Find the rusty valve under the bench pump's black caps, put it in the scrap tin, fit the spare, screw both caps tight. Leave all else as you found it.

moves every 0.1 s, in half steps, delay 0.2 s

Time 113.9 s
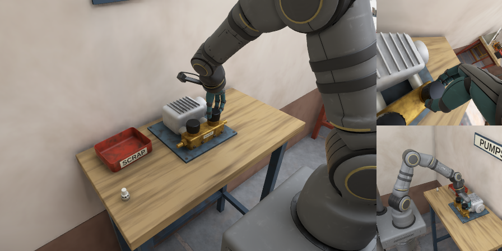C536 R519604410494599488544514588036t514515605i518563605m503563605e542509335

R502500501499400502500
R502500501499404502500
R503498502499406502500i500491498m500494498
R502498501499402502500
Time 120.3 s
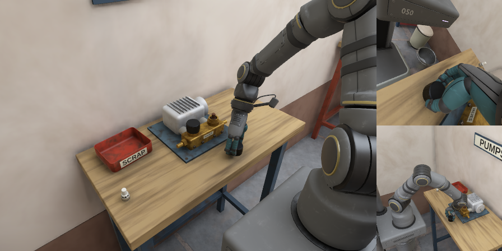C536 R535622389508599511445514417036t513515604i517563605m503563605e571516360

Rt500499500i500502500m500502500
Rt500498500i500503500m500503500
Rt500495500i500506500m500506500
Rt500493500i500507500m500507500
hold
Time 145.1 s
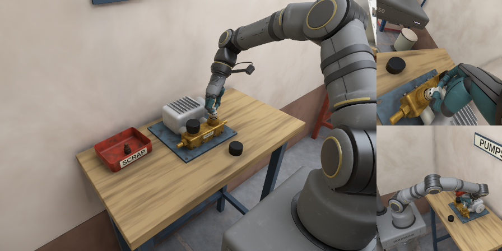C536 R518604410496600497444495417002t515528590i515547592m506538553e569530373

R500516500
R500518500
hold
hold
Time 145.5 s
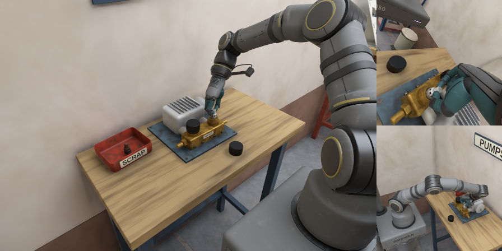C536 R518605410496600497444495417002t515528590i515547592m506538553e569530373

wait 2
R502510501
R502514501
R502518501
R501520503
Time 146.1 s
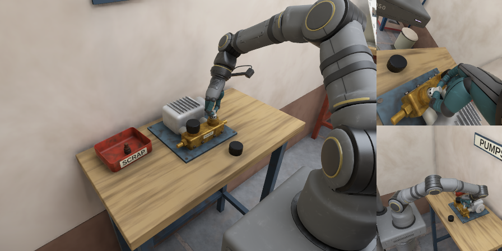C536 R518606410496600497444495417002t515528590i515547592m506538553e569531373

R501522503
R501522503
R502522501
R502522501
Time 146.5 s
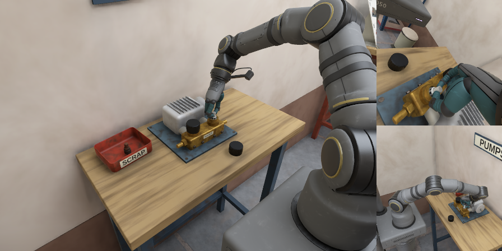C536 R518608410495600497444495417002t515528590i515547592m506538553e569532374

R502522501
R502524501
R502528501
R502528501
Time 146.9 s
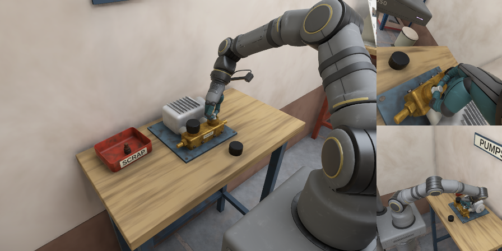C536 R518610410495600497444495417002t515528590i515547591m506538553e569532374

R502530501
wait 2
R502522501t501510496i502490495
R502516501t500501500i500499500
R502512501t500499500i500501500
R502508501t500498500i500501500
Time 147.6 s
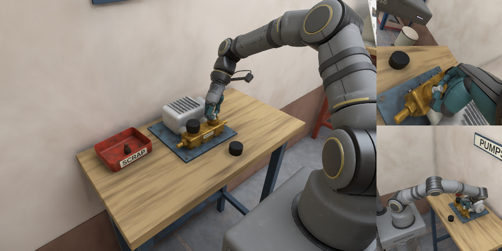C536 R518610410495600497444495417003t515527589i516548590m506538553e569533375

R500504500t500497501i500502501
R500500500t500496501i500503501
R502498501t499492503i498509502m500499503
R502496501t499491503i498511502m500500505
R502490501t499491503i498508501m500500505
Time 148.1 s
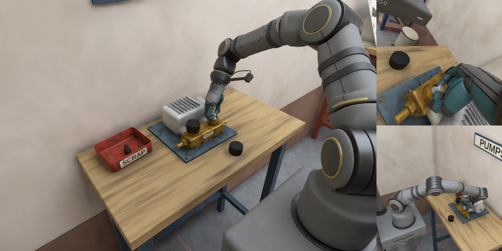C536 R518610410496600497444495417005t515526588i516549590m506538553e569533374

R500482500i500502500m500500505
R500470500t500498501m500500504
R500460500t500504500i500499500m500499504
R500454500
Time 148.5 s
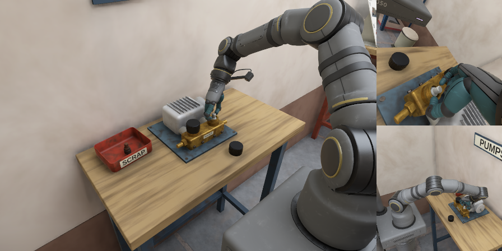C536 R518608410496600497444495417019t514516591i514559591m506537559e569532374

R500452500
R500454500t500502499
R500462500
R500476500
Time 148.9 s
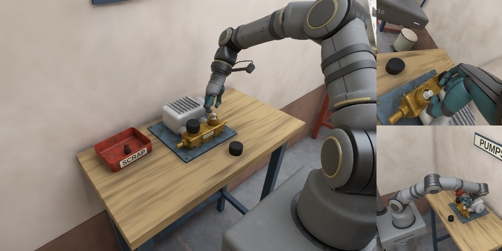C536 R518601410496600497444495417015t514520591i514558591m506536562e569529372

hold
hold
hold
hold
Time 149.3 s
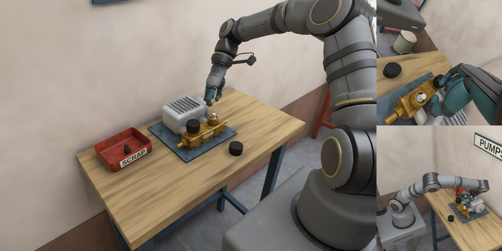C536 R518596410496600497444495417014t514521590i514558591m506536562e569527371

Rt501498504i500503505m499500504
Rt501490511i500513512m499502517
Rt501478514i501524513m498519535
Rt500474510i503526507m498547538
Rt499479503i504517501m499546525
Rt498489499i503508499m500536508
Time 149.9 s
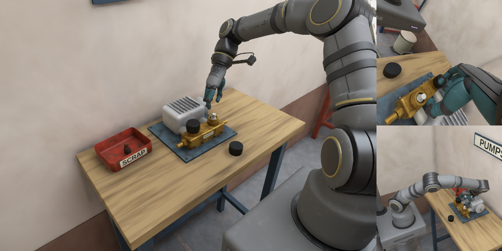C536 R518596410496600497444495417031t515512601i514571603m504538580e569527371

Rt498494499m500518500
Rm500508500
R501498498t499505501i500495501m500497500
R510498487503500499500t500512501i500488501m500489500
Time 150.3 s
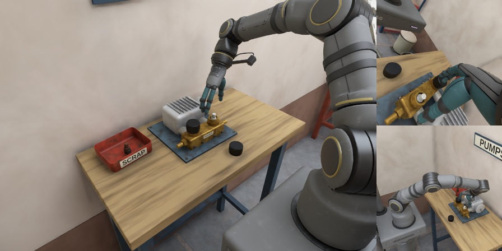C536 R518596410496600497444495417081t513491604i518589604m503586605e569527371

R524498470505500496500t500515501i500485501m500489500
R542500446508500493500i500489500m500489500
R556500426509500492500t500508501i500496501m500497500
R564508417509500492500t500502500i500499500m500499500
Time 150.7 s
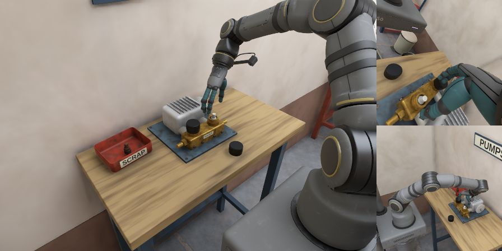C536 R519596408496600498444496417066t513500605i517578605m503580605e570525369

R563520418510498490500t500503500i500499500m500499500
R549540434510498490500t501514498i500491499m500495499
R534556453510498490500t500499500i500500499m500498500
R518560473509500492500i500501500m500498500
